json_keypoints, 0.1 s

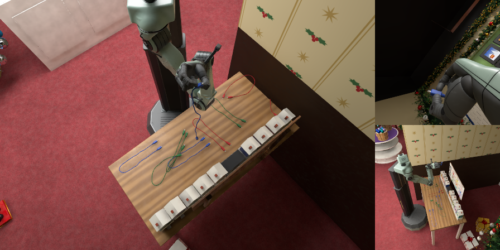R 503 194 797, 92 29 25, 12 -84 53, 1, tips 23 41 129, 24 68 131, 8 55 76, -13 51 67. Base. Camera 920 181 1485, -38 -3 -92, 1 100 -4
{"arm": {"points": [391.7, 159.7, 766.9, 501.5, 203.0, 791.1, 504.0, 185.5, 802.2], "thumb": [23.0, 41.4, 128.7], "index": [24.4, 68.3, 130.6], "middle": [7.8, 54.5, 75.8], "ring": [-13.5, 51.4, 67.4]}, "base": [0.0, 0.0, 0.000]}

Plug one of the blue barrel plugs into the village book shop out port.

{"arm": {"points": [413.2, 135.2, 758.5, 523.5, 178.3, 780.7, 526.0, 161.1, 791.7], "thumb": [24.7, 58.3, 120.5], "index": [28.4, 51.6, 119.9], "middle": [7.8, 53.7, 76.4], "ring": [-13.4, 50.6, 67.9]}, "base": [0.3, 0.0, 0.000]}
